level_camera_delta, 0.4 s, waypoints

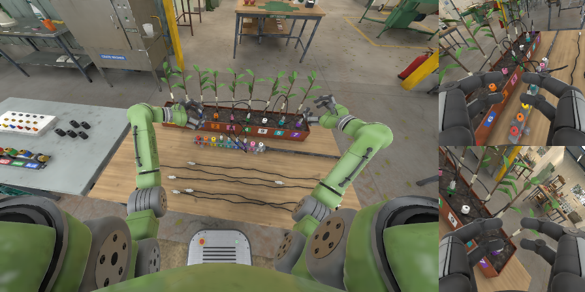R 409 433 514, -25 32 91, 66 -64 40, 24, tips 19 -20 131, 18 20 131, -18 20 131, -18 -20 131. L -74 467 502, 82 38 42, 34 27 -90, 25, tips 18 20 130, 18 -21 130, -18 -20 130, -18 20 131. Base. Head 0 55. Camera 1521, 0 82 57, 100 0 0

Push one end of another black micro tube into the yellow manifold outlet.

R603566442466499458501t500500500i500501500m500500500r500499500 L443560432500524546501i500500500m500500500r500500500 B500500500
